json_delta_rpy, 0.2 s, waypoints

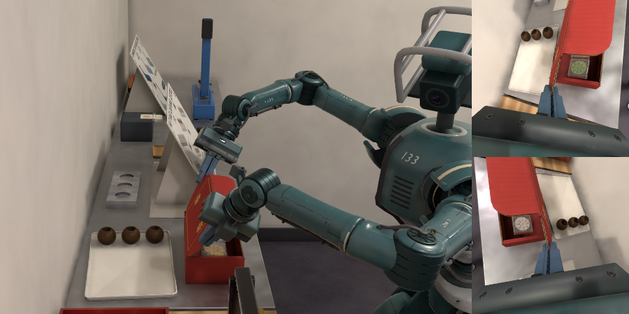R 570 -136 1015, 42 50 -76, 88 -3 47, 2. L 571 179 1012, 43 -50 -75, -88 -3 -48, 2. Base. Camera 641 1398 1633, -9 -94 -34, -100 8 5

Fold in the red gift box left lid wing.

{"right": {"position": {"x": -5.7, "y": 2.0, "z": -3.4}, "rotation": {"roll": 4.4, "pitch": 2.4, "yaw": -9.3}, "grip": 0.00}, "left": {"position": {"x": -5.9, "y": -1.5, "z": -3.4}, "rotation": {"roll": -4.4, "pitch": 2.3, "yaw": 9.1}, "grip": 0.00}, "base": {"forward": -0.1, "left": 0.2, "turn_left": 0.0}}
